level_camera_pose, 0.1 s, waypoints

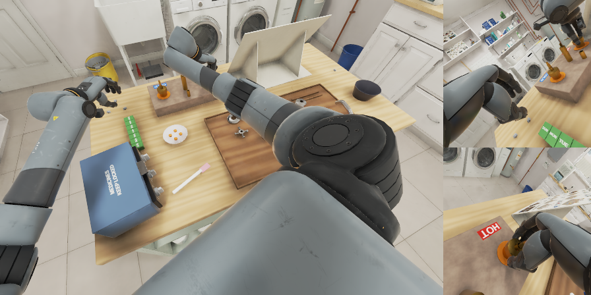R -72 500 722, 0 100 0, 72 0 69, 35, tips 15 20 124, 26 72 124, 6 71 124, -14 42 57. L -388 440 511, 4 88 46, -8 47 -88, 32, tips 17 -23 124, 26 -71 125, 6 -71 124, -15 -71 121. Base. Head -40 57. Camera 589, 0 83 55, 100 0 0
R482625430500600500572500569035t500500500i500500500m500500500r500500500 L403610378504588546492547412032t500500500i500500500m500500500r500500500 B500500500 E500500

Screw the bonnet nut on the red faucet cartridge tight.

R482625431500600500565500576036t501499500i500501500m500501500r500499501 L403610378504588547492547412032 E502498
